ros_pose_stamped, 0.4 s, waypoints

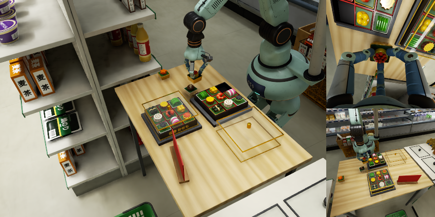R 399 -24 154, 2 -1 -100, 97 -23 2, 31, tips 0 -24 146, 20 11 145, -20 12 146. Base. Camera 914 929 927, -25 -70 -67, -91 41 -10
pose: {position: {x: 0.3986, y: -0.0237, z: 0.1544}, orientation: {x: 0.784, y: 0.620, z: 0.006, w: 0.009}}
gripper: {position: 0.0311}
thumb: {thumb_x: 0.0000, thumb_y: -0.0243, thumb_z: 0.1459}
index: {index_x: 0.0203, index_y: 0.0114, index_z: 0.1455}
middle: {middle_x: -0.0200, middle_y: 0.0115, middle_z: 0.1456}
base: {forward: 0.0000, left: 0.0000, turn_left: 0.000}

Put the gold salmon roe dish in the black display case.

pose: {position: {x: 0.2742, y: 0.0280, z: 0.1301}, orientation: {x: 0.817, y: 0.577, z: 0.003, w: 0.003}}
gripper: {position: 0.0167}
thumb: {thumb_x: 0.0000, thumb_y: -0.0179, thumb_z: 0.1437}
index: {index_x: 0.0121, index_y: 0.0072, index_z: 0.1422}
middle: {middle_x: -0.0111, middle_y: 0.0059, middle_z: 0.1412}
base: {forward: 0.0000, left: 0.0001, turn_left: 0.000}
